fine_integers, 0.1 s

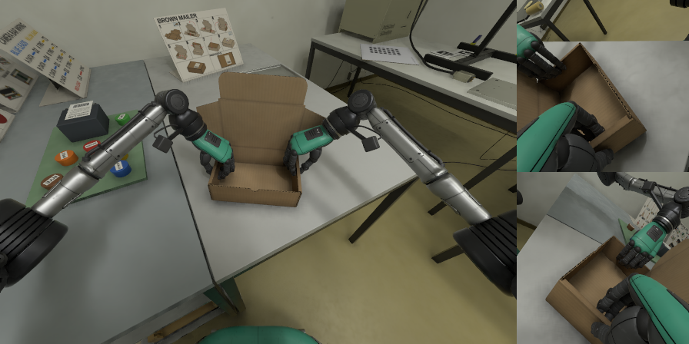R 554 -110 784, -1 10 -99, -10 99 10, 3, tips 16 36 123, 22 55 125, 3 53 125, -12 50 122, -27 51 110. L 550 121 769, 2 19 -98, 9 98 19, 4, tips 16 -39 123, 19 -57 124, 4 -58 123, -12 -58 120, -28 -58 109. Base. Head 0 34. Camera 194 0 1187, 66 0 -75, 0 -100 0
55427,-11032,78376,1628,-31245,-1613,277,1607,3614,12324,2163,5508,12519,337,5273,12485,-1194,5034,12198,-2722,5135,10959,55020,12051,76935,1501,31174,3039,352,1568,-3894,12268,1871,-5723,12386,393,-5769,12260,-1245,-5816,12007,-2807,-5842,10911,0,0,0,-18,6009

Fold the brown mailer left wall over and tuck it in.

55346,-11077,76883,1635,-31227,-1514,0,1863,7386,10196,1890,3111,11256,473,4151,11878,-1104,4422,11909,-2729,5128,10959,55039,12038,75872,1447,31168,3078,2,2303,-7341,10345,2002,-3580,11337,447,-4913,11860,-1218,-5712,11922,-2800,-5838,10913,0,0,0,-24,6016
